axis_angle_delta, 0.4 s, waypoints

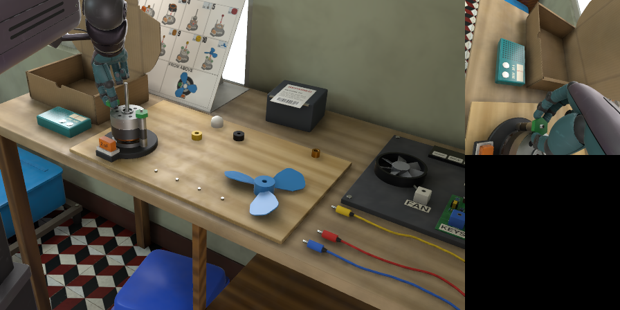R 489 40 106, -5 -17 -98, 81 56 -14, 19, tips 13 29 124, 24 62 125, 6 64 125, -10 40 65, -22 39 58. Base. Camera -455 -411 583, 84 16 -51, 20 -98 3

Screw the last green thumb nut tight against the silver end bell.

position: 0.1 0.0 -0.1; rotation: -0.01 -0.01 -1.00 20.5; gripper: 0.2; thumb: 0.7 3.5 -1.5; index: -0.3 -1.5 -0.6; middle: -0.1 -1.7 -0.8; ring: 0.0 0.0 -0.4; little: 0.1 0.1 -0.4
base: 0.0 0.0 0.0
